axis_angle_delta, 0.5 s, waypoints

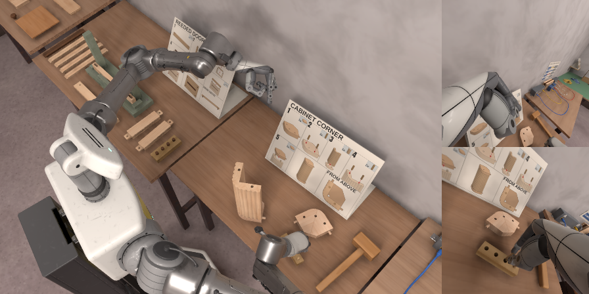R 503 -272 74, 1 0 -100, 99 -11 1, 0, tips 17 41 135, 17 63 136, 7 47 73, -11 45 65. L 627 47 519, -19 -74 -64, -97 25 0, 0, tips 22 -47 87, 19 -51 134, 7 -47 80, -11 -43 72. Camera 145 -606 1572, 21 48 -85, 83 -55 -10

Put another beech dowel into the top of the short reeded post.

right position: 1.2 9.9 11.3; rotation: -0.02 0.08 1.00 20.5; thumb: 0.1 0.5 -0.1; index: 0.1 -0.5 -0.1; middle: 0.0 0.0 0.0; ring: 0.0 0.0 0.0
left position: 0.0 0.0 0.0; thumb: 0.0 0.0 0.1; index: 0.0 -0.1 0.1; middle: 0.0 0.0 0.0; ring: 0.0 0.0 0.0
